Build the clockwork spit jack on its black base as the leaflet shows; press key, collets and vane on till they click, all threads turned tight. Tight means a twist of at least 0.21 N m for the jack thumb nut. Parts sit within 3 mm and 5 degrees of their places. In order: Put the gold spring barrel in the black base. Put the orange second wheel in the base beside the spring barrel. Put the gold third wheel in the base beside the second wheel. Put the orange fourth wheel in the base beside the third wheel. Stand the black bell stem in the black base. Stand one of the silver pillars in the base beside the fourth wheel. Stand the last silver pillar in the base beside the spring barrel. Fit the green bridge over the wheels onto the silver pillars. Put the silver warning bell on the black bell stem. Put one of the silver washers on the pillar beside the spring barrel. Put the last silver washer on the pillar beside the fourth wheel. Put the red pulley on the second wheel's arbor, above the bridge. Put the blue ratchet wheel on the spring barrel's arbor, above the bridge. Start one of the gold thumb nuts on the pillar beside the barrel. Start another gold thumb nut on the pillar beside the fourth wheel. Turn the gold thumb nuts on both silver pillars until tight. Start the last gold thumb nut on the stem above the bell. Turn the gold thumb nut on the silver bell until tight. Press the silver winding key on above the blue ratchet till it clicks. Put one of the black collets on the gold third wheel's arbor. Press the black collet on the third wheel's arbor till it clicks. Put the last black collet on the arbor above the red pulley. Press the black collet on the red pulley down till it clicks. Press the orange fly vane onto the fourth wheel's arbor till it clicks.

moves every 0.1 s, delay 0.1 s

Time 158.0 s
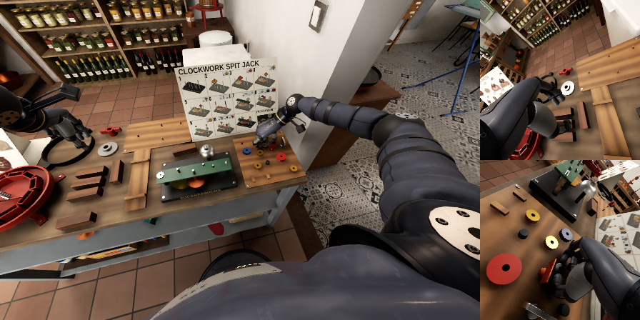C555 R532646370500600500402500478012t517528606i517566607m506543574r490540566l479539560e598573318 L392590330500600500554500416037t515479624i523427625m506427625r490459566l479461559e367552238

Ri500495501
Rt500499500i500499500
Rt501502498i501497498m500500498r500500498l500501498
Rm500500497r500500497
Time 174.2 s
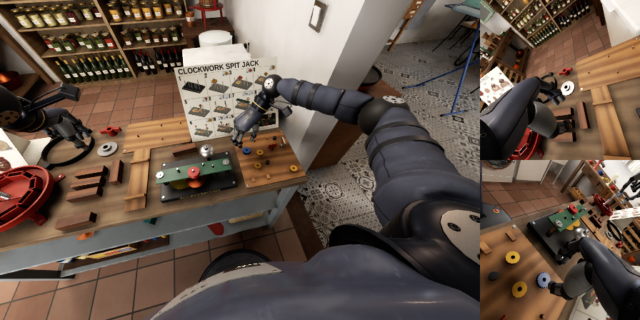C555 R512628360497600498415496447043t515518624i524576626m507576625r490540566l478539559e588567325 L392590330500600500554500416037t515479624i523427625m506427625r490459566l479461559e366552238

R500514501
hold
hold
R500500499
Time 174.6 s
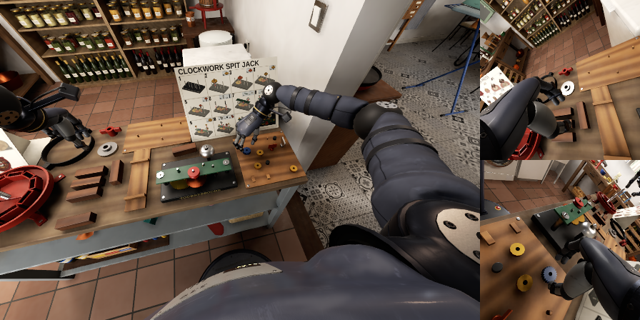C555 R512633361497600498416496446043t515518624i524576626m507576625r490540566l478539559e587570324 L392590330500600500554500416037t515479624i523427625m506427625r490459566l479461559e367552238

R500501500
R500506500
R499512501
R499515500
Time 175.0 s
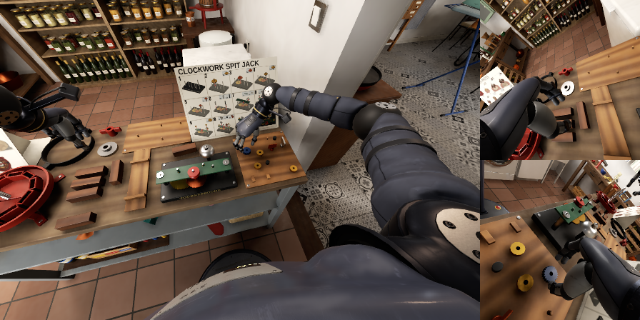C555 R512635361497600498416497446043t515518624i524576626m507576625r490540566l478539559e587571324 L392590330500600500554501416037t515479624i523427625m506427625r490459566l479461559e367552238

R500514500t500504500i500495500m500496500
R500510500t500505500m500495500
R500506500i500494500
R500503500t500504500i500494500m500495500
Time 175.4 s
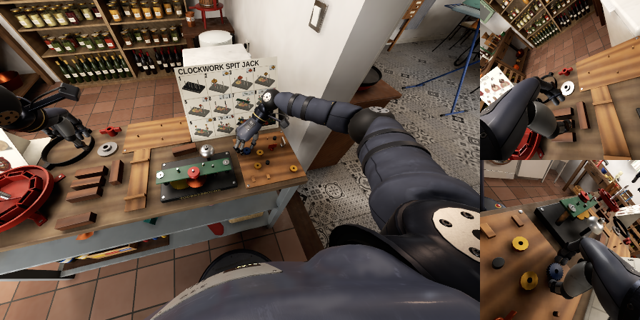C555 R512640361497600498416496446034t515522624i523571626m507571625r490540566l478539559e585574324 L392590330500600500554500416037t515479624i523427625m506427625r490459566l479461559e366552238

R500502500t500503500i500494500m500495500
Rt500503500i500494500m500495500
Rt500504500i500494500m500495500
Rt500499500i500499500m500495500
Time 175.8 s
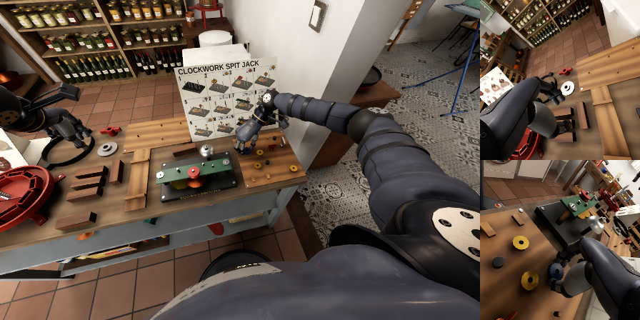C555 R512640361497600498416497446028t515523624i524566626m507566625r490540566l478539559e585574324 L392590330500600500554501416037t515479624i523427625m506427625r490459566l479461559e367552238

Rt500503500i500497499m500499500
R500498500t500509498i499495498m500498498r500501498l501501499
R501486500t501516496i499492497m499496497r500500497l501501497
R500471500t502518495m499494497e506484502
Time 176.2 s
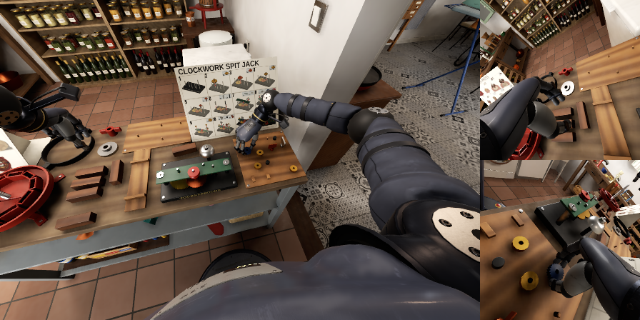C555 R512640361497600498416497446026t515523624i524564625m507565625r490540565l479539559e585574324 L392590330500600500554500416037t515479624i523427625m506427625r490459566l479461559e367552238

R499456500t502517496i499491498m500493498r500500497
R496449497m500493498r500500497l500500498
R483456489499499500500t502515497l500500498
R468469480499497499500i498490497r500500497l500501498e488486507
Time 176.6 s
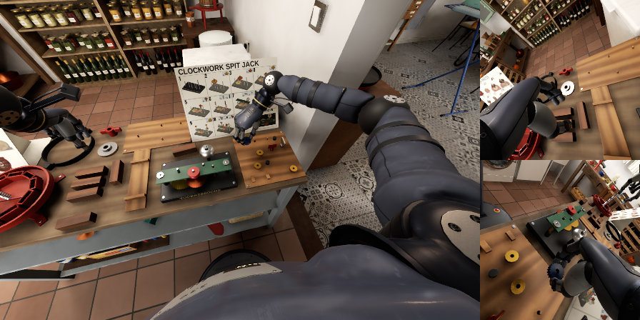C555 R510621360497600499416497446024t515525624i524564626m506565625r490540561l479540556e588566325 L392590330500600500554501416037t515479624i523427625m506427625r490459566l479461559e366552238

R458481474500496499500e480491509
R453488472500496500500t502516496r500501497l500501498e475496509
R452492471500496500500e472499508
R453492471500496500500e469497508
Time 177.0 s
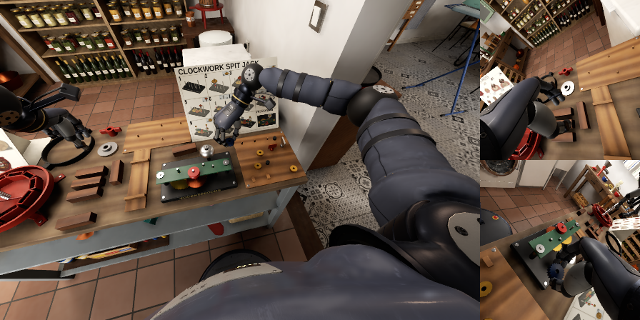C555 R492614349498600498419497442024t515524624i524564626m506564625r490541559l479541553e581562328 L392590330500600500554500416037t515479624i523427625m506427625r490459566l479461559e367552238

R453492470500496501500m500494498r500501498l500501498e468496507
R453491471500496501500e464497506
R453491471500496500500e462497504
R453492471500497500500r499501499e460497502
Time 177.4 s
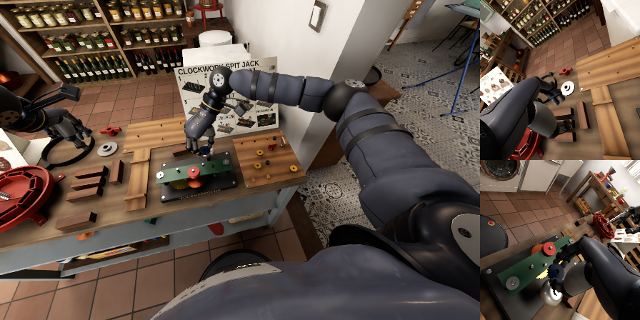C555 R471610337498600498423497437024t515525624i524564626m506564625r490542556l478542551e566561332 L392590330500600500554500416037t515479624i523427625m506427625r490459566l479461559e367552238

R454497472500496500500e458497500
R458504474500496501500
R473514483
R489519493
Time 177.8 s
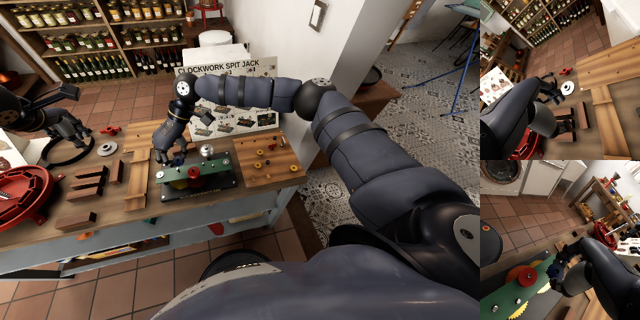C555 R452610325498600498426497433024t515525624i524564626m506564625r490542556l478542551e548560332 L392590330500600500554500416037t515479624i523427625m506427625r490459566l479461559e367552238

R499515498
hold
hold
hold
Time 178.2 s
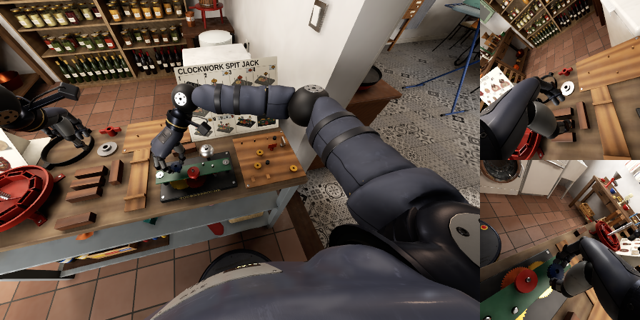C555 R451615324497600498426497433024t515525624i524564626m506564625r490542556l478542551e545564331 L392590330500600500554501416037t515479624i523427625m506427625r490459566l479461559e366552238

R499500500500500499500
R499502501500500498500
R499503501
R499504500t503516496r500501500
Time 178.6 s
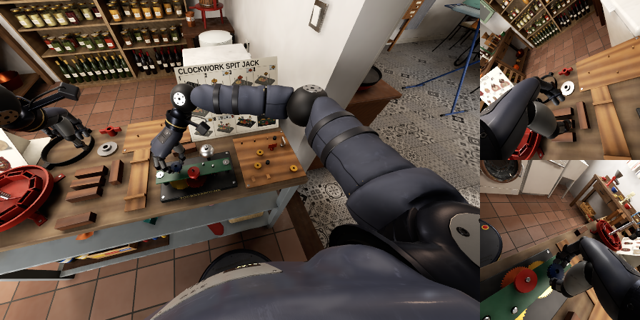C555 R451616325499600498426498433024t515525624i524564626m506564625r490542556l478542551e544563331 L392590330500600500554500416037t515479624i523427625m506427625r490459566l479461559e367552238

R500504499
R500503499
R500502500
hold
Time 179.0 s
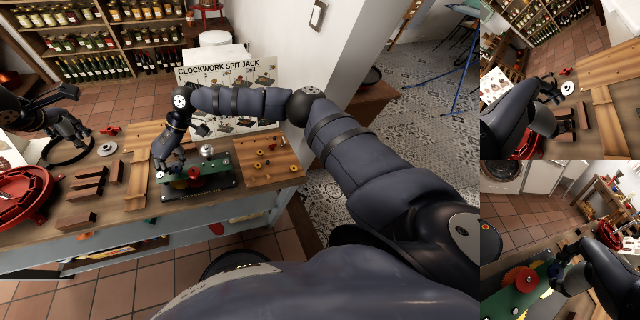C555 R450617325499600498426498433024t515524624i524564626m506564625r490543556l478542551e544564331 L392590330500600500554500416037t515479624i523427625m506427625r490459566l479461559e367552238

hold
hold
R501506500
R501512500t502513497i499493498m500496499
R500511500t501504499i499498499m500499499
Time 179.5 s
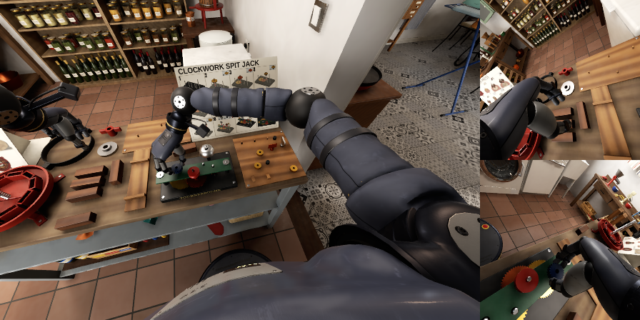C555 R450618325499600498426498433024t515524624i524564626m506564625r490543556l478542551e544565331 L392590330500600500554500416037t515479624i523427625m506427625r490459566l479461559e367552238

R500506500t500499500i500501500m500501500
Rt500498500i500502500m500502500
R500499500t500497500i500503500m500503500
Rt500496500i500504500m500504500
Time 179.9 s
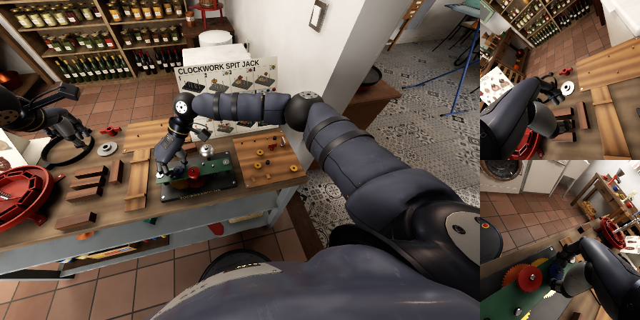C555 R451622325499600498426498433028t516523625i524566626m506566625r490543556l478542551e544567330 L392590330500600500554500416037t515479624i523427625m506427625r490459566l479461559e367552238

Rt500493500i500510500m500509500r500498503l501498502
Rt500496500r500497504l500499503
Rr500499505l501498506
Rt500501500r500499503
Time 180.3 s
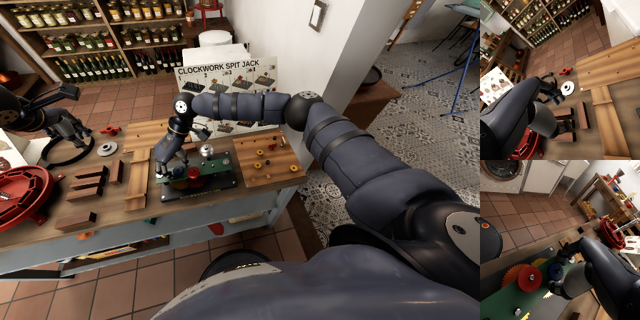C555 R450621325499600498426498433042t515517625i524574626m506574625r490541558l478540553e543567330 L392590330500600500554500416037t515479624i523427625m506427625r490459566l479461559e367552238

R501497500r500500502l500499502
R501485500r500500502l500500502e501489502
R503473500t500504500i499496500m500496500r500500505l500500503e504484503
R518471503500499500500t500505500m500498500r500500504e516484505
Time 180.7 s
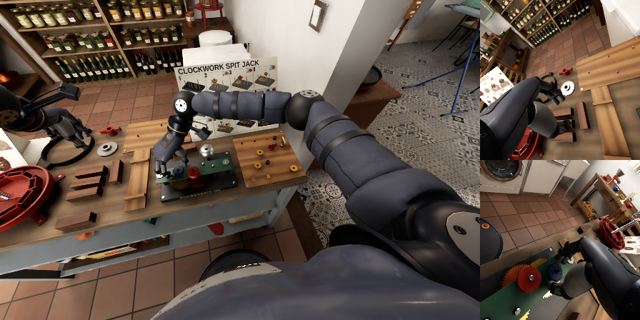C555 R451619325499600498426498433043t515518624i524576626m506575625r490540562l478539557e544565331 L392590330500600500554500416037t515479624i523427625m506427625r490459566l479461559e367552238

R535477507499497500500t500503500m500497500e532488505
R547489512499496500500t500505499i500497499e541495503
R553500513500496500500t499500500i500499500e545501500
R555506513500496500500e547503497
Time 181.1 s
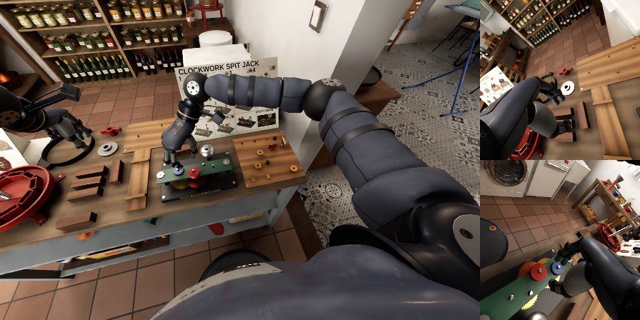C555 R463610328499600498428498430035t516522624i523572626m506572625r490540566l478539560e556560333 L392590330500600500554500416037t515479624i523427625m506427625r490459566l479461559e367552238

R555506512500496500500
R554506512499496500500t500499500
R554506512499496500500
R555507513500496500500e541500487
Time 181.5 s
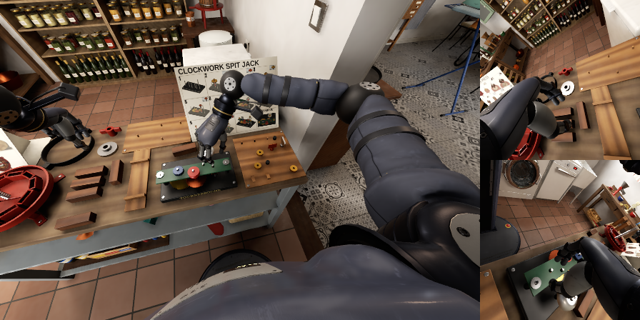C555 R487612333498600498433497426035t515522624i523572626m506572625r490540566l478539560e576562330 L392590330500600500554500416037t515479624i523427625m506427625r490459566l479461559e367552238

R555506513500496500500e538497486
R554507512500496500500e535498485
R551511512500496500500e530501485
R538526509e518509489
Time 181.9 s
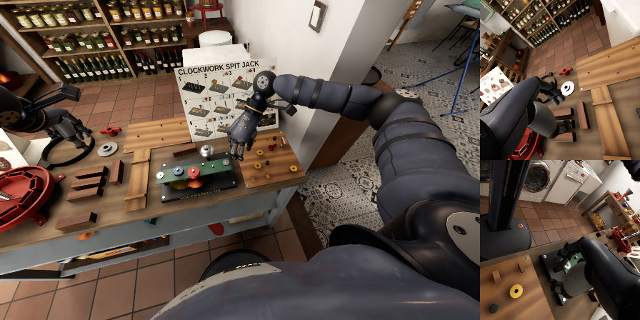C555 R511615338497600498437497422035t515522624i523572626m506572625r490540566l478539560e593562323 L392590330500600500554501416037t515479624i523427625m506427625r490459566l479461559e366552238

R522539506500499499500e509514492
R509540502e500514497
R502530501
R499517500
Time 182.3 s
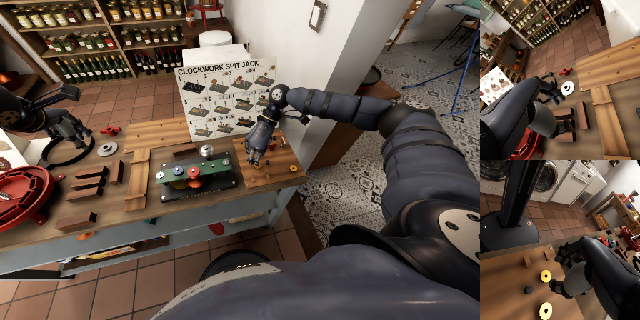C555 R522629340498600497439497421035t515521624i523572626m506572625r490540566l478539560e598567319 L392590330500600500554500416037t515479624i523427625m506427625r490459566l479461559e366552238

hold
hold
hold
hold
hold
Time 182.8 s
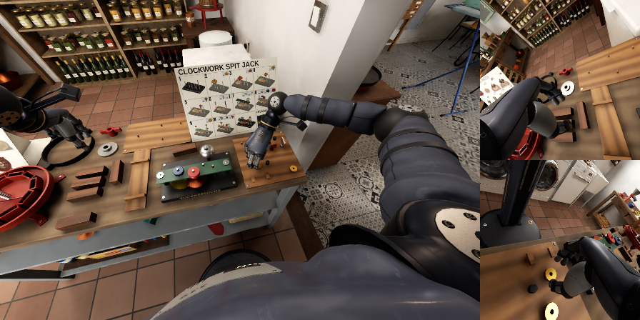C555 R522633340498600498439497421035t515521624i523572626m506572625r490540566l478539560e597569319 L392590330500600500554501416037t515479624i523427625m506427625r490459566l479461559e366552238

R500506500
R500512501500500501500
R500515501
R500514500t500504500i500495500m500496500
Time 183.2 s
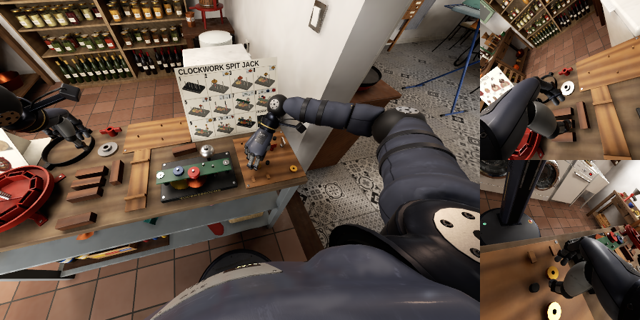C555 R522637341498600498439497421035t515521624i523572626m506572625r490540566l478539560e597570319 L392590330500600500554500416037t515479624i523427625m506427625r490459566l479461559e367552238

R500510500t500505500i500494500
R500505500t500505500i500494499m500495500
R500503500t500504500i500493499m500495500
Rt500499500i500494500
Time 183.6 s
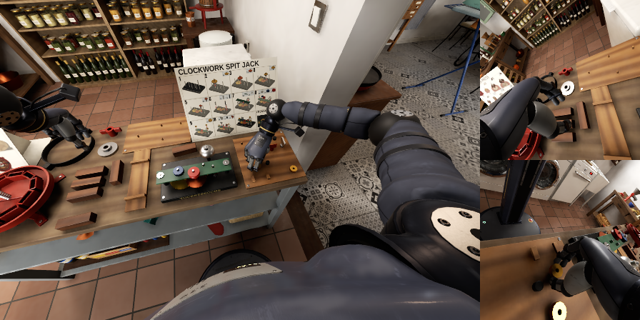C555 R522640341497600497439496421026t515526624i523566625m506567625r490540566l478539560e596572319 L392590330500600500554500416037t515479624i523427625m506427625r490459566l479461559e367552238

Rt500499500i500501500m500495500
Ri500502500m500495500
Rm500495500
Rt500505499i500496499m500499499
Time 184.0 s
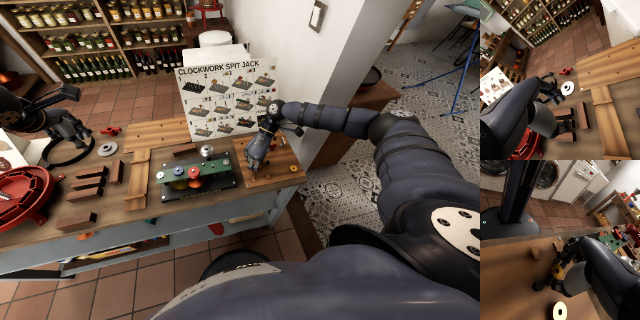C555 R522641341497600498439496421025t515524625i524566625m506563626r490540566l478539560e596572319 L392590330500600500554500416037t515479624i523427625m506427625r490459566l479461559e367552238

R500498499t501510498i499493499m500499499r500500498l501500498
R500487499t501514497i499491499m500497498r500500497
R500472500t501512497i499494499l501500497
R500458500i499493498m500494498r500500497e506480502
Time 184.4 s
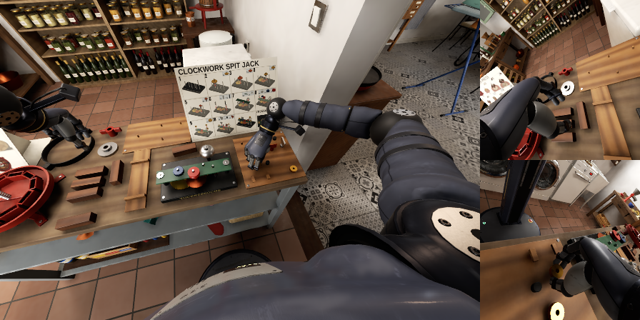C555 R522637340497600498439496421022t515526624i524563626m506563625r490540564l479539558e596572319 L392590330500600500554500416037t515479624i523427625m506427625r490459566l479461559e367552238

R497450499t501512497r500500497l501500498e503477504
R484456496t501513497i499492497m500493497l500500498
R468467492t501515496i499491497r500500497l500500498
R455480489t501516496m499493497l500500498
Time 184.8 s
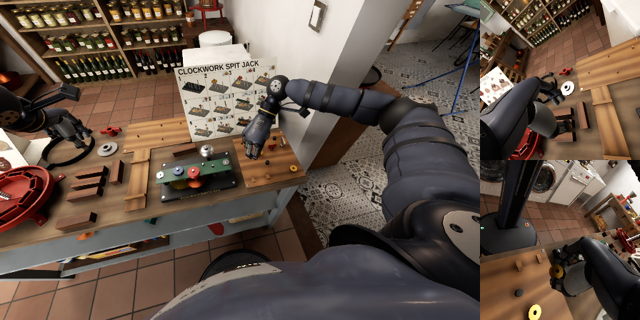C555 R517618340497600498439497421021t515526624i524563625m507562625r490540561l479539555e597564321 L392590330500600500554501416037t515479624i523427625m506427625r490459566l479461559e366552238

R449489488r500501497l500501498e464498517
R447494487t502516496l500501498e461497516
R447494487500500500500
R447494487r500501498l500501498
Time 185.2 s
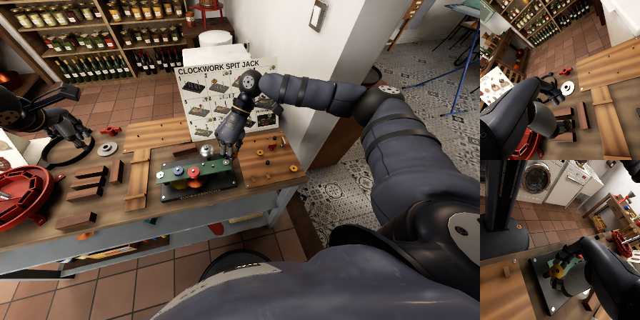C555 R496613334498600497439497421021t514526624i524562625m506562625r490541558l479540553e583562327 L392590330500600500554500416037t515479624i523427625m506427625r490459566l479461559e367552238

R447494488
R447494488t503515497i498493498m500494498e453497507
R447494487t503516496i498492498m500493497r499501499e454495504
R447494486r499502499e452496501
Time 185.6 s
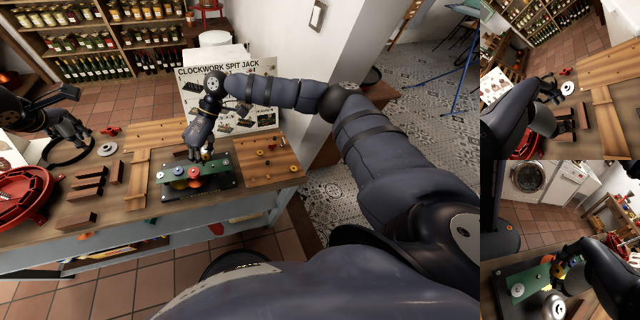C555 R472611330498600497439497421021t514526624i524563625m506562625r490542556l478541551e563562332 L392590330500600500554501416037t515479624i523427625m506427625r490459566l479461559e367552238

R448494487i499491497e449497498
R448494487r500501500e450497494
R448496487e451498490
R453505488e453500488
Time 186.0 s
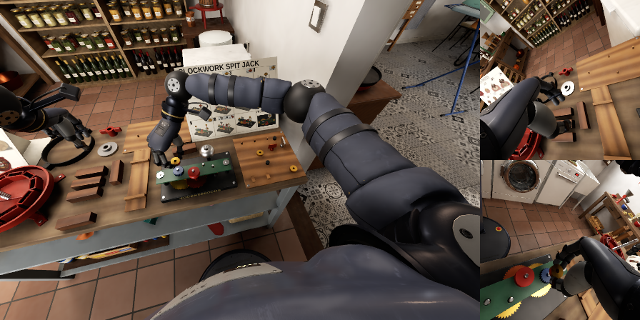C555 R449609324498600497439497421021t515526624i524562625m506562625r490543556l478541551e542561331 L392590330500600500554501416037t515479624i523427625m506427625r490459566l479461559e367552238

R461516490
R477523495
R492523499
R501515501t501514497i498492498m500495498
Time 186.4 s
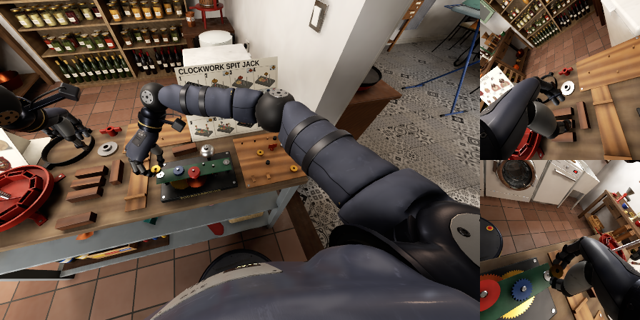C555 R436615321498600497439497421021t515526624i524562625m506562625r490543556l478541551e525563326 L392590330500600500554500416037t515479624i523427625m506427625r490459566l479461559e367552238

Rt501511497i499493498m500496498
hold
hold
R498501500498500496500m500496499
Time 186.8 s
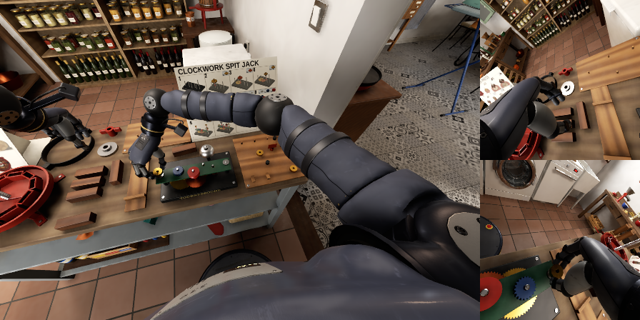C555 R436618321498600497439497421021t515526624i524562625m506562625r490543556l478541551e525565326 L392590330500600500554501416037t515479624i523427625m506427625r490459566l479461559e367552238

R497502501496500493500
R497502501497500494500
R499503500
R500503500
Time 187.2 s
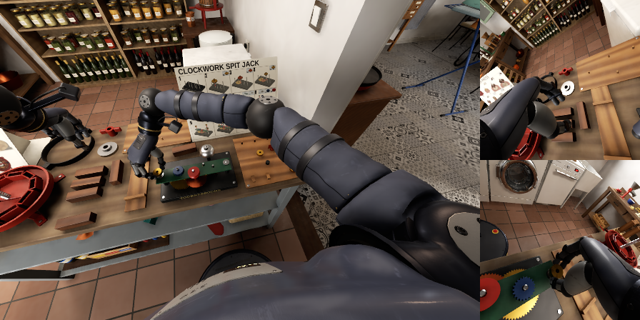C555 R435619321505600493439498421021t515526624i524562625m506562625r490543556l478541551e519565323 L392590330500600500554500416037t515479624i523427625m506427625r490459566l479461559e367552238

R500502500
R500501500
hold
hold
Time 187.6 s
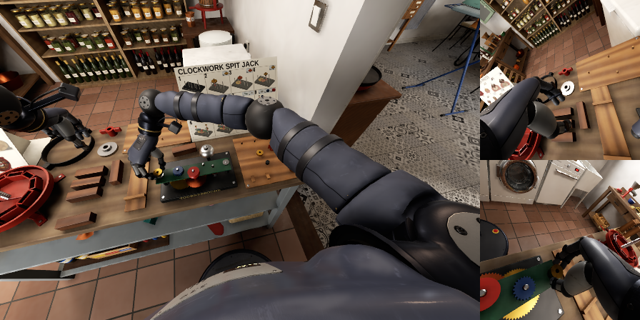C555 R435619321505600494439498421021t515526624i525562625m506562625r490543556l478541551e519565323 L392590330500600500554501416037t515479624i523427625m506427625r490459566l479461559e366552238

R500501500t501513497i498493498
R500501500500503500500t502515496i498492497m500495498
R500501501500522500500t502517496i498491497
R500501501500541500500e543493519
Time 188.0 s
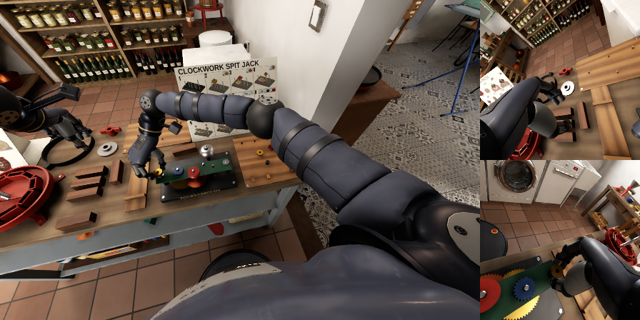C555 R435620321505600494435498424021t515526624i524562625m506561625r490543556l478541551e519565323 L392590330500600500554501416037t515479624i523427625m506427625r490459566l479461559e367552238

R501501501500545500500e540479518
R501501501500540500500
R500501500500536500500e517467508
R500501500500533501500 Le500498500
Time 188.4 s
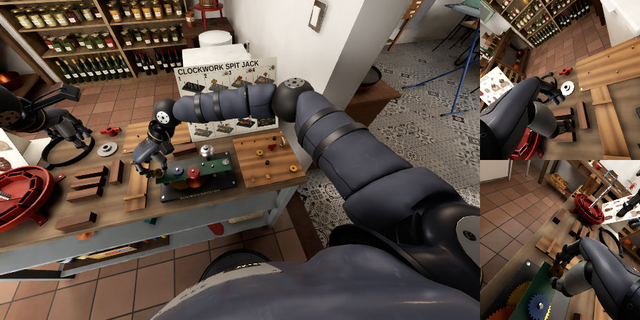C555 R435619322501600492403499476021t514526624i524562625m506562625r490543556l478541551e534558330 L392590330500600500554501416037t515479624i523427625m506427625r490459566l479461559e366552238

R501501500500530501500e501468500
R501502499500528500500t503516496e501488500 L500499500500500500500
R501502499499528500500t503512497i498493498m500497499e502508501
R501502499499533499500t504513497m500495498e502526501 Le499499500
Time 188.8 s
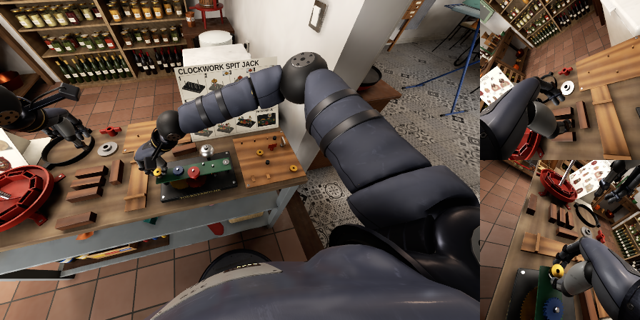C555 R435620322497600493402498520021t513526624i524562625m506562625r490543556l478541551e536547331 L392590330500600500554500416037t515479624i523427625m506427625r490459566l479461559e366552238

R501502499500541500500t505515496i498492497m500494498e497543498
R501501500500548500500t505516496i498491497e485541493 L499499500
R501501499500553500500
R500501499500547500500t502510498i499494499m500496499e467520486
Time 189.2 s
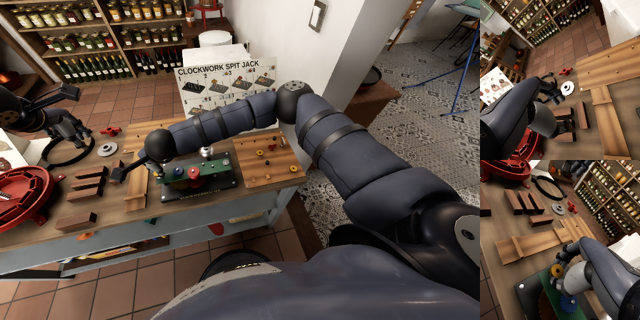C555 R435620322492600497440498580021t514527624i524563625m507562625r490543556l478541551e531562328 L392590330500600500554500416037t515479624i523427625m506427625r490459566l479461559e366551238

R500501499500527499500t500502500i500499500m500499500e481518490
R500501499500509499500t500499500i500501500m500501500
R500501500500502499500t501498500i500503500m500503500
Rt501497500i500504500m500504500
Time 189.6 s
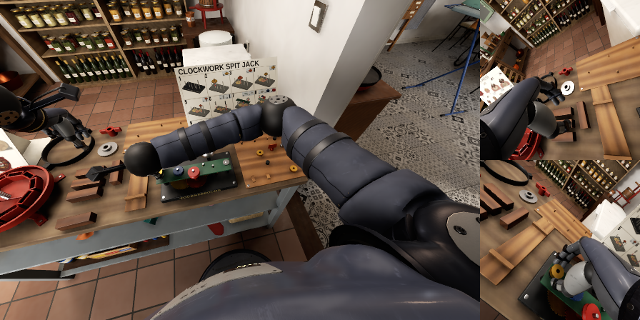C555 R435620322491600499461498592025t513524624i524564625m507564625r490543556l478541551e526567326 L392590330500600500554500416037t515479624i523427625m506427625r490459566l479461559e366551238

Rt501495500i500508500m500507500r500499501l500499501
Rt501496500m500506500r500500503l501498503
R501500500t501499500r500499505l501498505
R501500500t501501500r500497505l501499503
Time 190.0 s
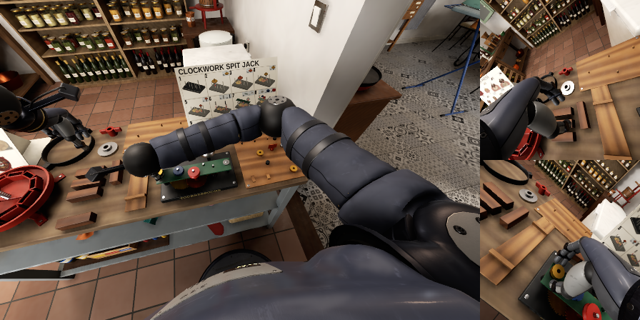C555 R435620322492600499461498592035t514520624i524571625m507571625r490543558l478540553e526567326 L392590330500600500554500416037t515479624i523427625m506427625r490459566l479461559e367551238

Rr500498506l500500502
Rl500500502
hold
Rr500500502
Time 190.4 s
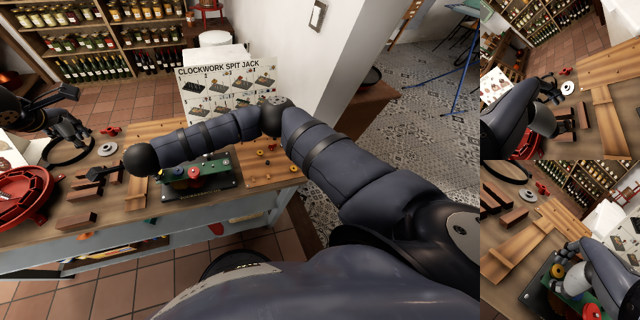C555 R435620322492600499461498592035t514522624i524572625m507571625r490540564l478539557e526567326 L392590330500600500554500416037t515479624i523427625m506427625r490459566l479461559e367551238

Rl500500502
hold
R500495500 L503499500
R500482500l501500501 L510497498
R505472500500499500500 L520499496
R516470502500496500500 L532510494501500501500
